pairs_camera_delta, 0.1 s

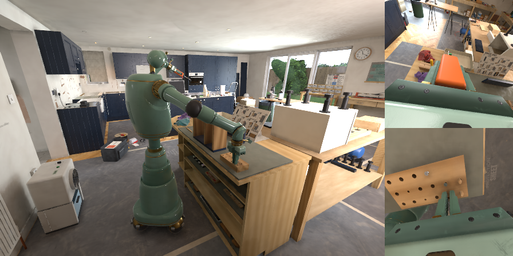R 264 210 993, 1 95 33, 43 29 -86, 6. L -145 -615 1790, 79 32 53, 44 31 -84, 42. Base. Camera 1431, -1 -95 -32

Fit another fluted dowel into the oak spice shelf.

R: position x=-1 y=-9 z=-3 rotation rx=+0.0 ry=+0.0 rz=-0.1 grip=-6 | L: position x=+0 y=-1 z=-1 rotation rx=+0.0 ry=+0.0 rz=-0.1 grip=-10 | base forward=+0 left=+0 turn_left=+0.0
